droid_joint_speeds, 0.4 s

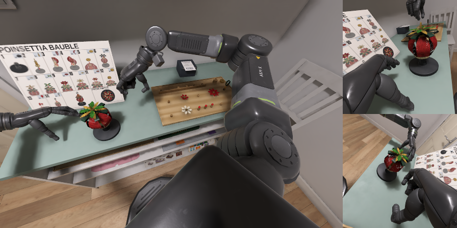R joints 109 63 -98 107 116 -58 -23, 454 -200 963, -7 6 -100, 44 90 2, 35, tips 15 12 111, 15 81 112, 6 43 74, -10 41 66, -21 39 59. L joints 67 21 -44 51 106 -86 -49, 563 85 862, -36 -39 -85, -31 91 -29, 96, tips 15 12 123, 21 -106 124, 4 -106 125, -13 -107 122, -28 -104 102. Torso joints 230. Base. Head -43 49. Camera 99 -54 1309, 40 -44 -80, -67 -74 7

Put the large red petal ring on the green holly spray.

[-0.14, 0.64, 0.08, 0.08, 0.02, -0.14, -0.41, 0.64, 0.000, 0.000, 0.000, 0.000, 0.000, 0.000, 0.000, 0.000, 0.000, 0.000, 0.000, 0.000, 0.000, 0.000, 0.000, 0.00, 0.00, 0.00, 0.00, 0.00, 0.00, 0.00, 0.00, 0.000, 0.000, 0.000, 0.000, 0.000, 0.000, 0.000, 0.000, 0.000, 0.000, 0.000, 0.000, 0.000, 0.000, 0.000, 0.000, 0.000, 0.000, 0.000, 0.00, 0.00]
